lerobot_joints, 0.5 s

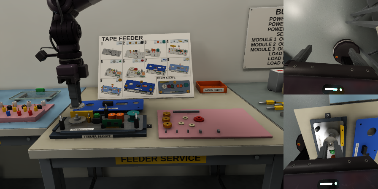R joints 68 6 -93 47 -71 -12 90, 549 -51 90, -1 0 -100, 64 -77 0, 19. L joints 74 59 -94 85 -72 -7 115, 486 357 157, 0 0 -100, 0 -100 0, 110. Torso joints 945. Base. Camera -14 278 307, 63 -71 -31, -76 -65 -4
{"right_j1.pos": 67.7, "right_j2.pos": 6.1, "right_j3.pos": -93.0, "right_j4.pos": 47.1, "right_j5.pos": -70.7, "right_j6.pos": -12.4, "right_j7.pos": 89.6, "right_grip.pos": 17, "left_j1.pos": 73.5, "left_j2.pos": 58.6, "left_j3.pos": -93.5, "left_j4.pos": 84.8, "left_j5.pos": -71.5, "left_j6.pos": -6.9, "left_j7.pos": 115.4, "left_grip.pos": 100, "t1.pos": 944.9, "forward.pos": 0.0, "left.pos": 0.0, "turn_left.pos": 0.0}

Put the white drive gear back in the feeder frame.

{"right_j1.pos": 66.1, "right_j2.pos": 2.4, "right_j3.pos": -92.9, "right_j4.pos": 39.5, "right_j5.pos": -68.5, "right_j6.pos": -12.1, "right_j7.pos": 85.6, "right_grip.pos": 0, "left_j1.pos": 73.5, "left_j2.pos": 58.5, "left_j3.pos": -93.5, "left_j4.pos": 84.7, "left_j5.pos": -71.5, "left_j6.pos": -6.9, "left_j7.pos": 115.3, "left_grip.pos": 100, "t1.pos": 945.2, "forward.pos": 0.0, "left.pos": 0.0, "turn_left.pos": 0.0}
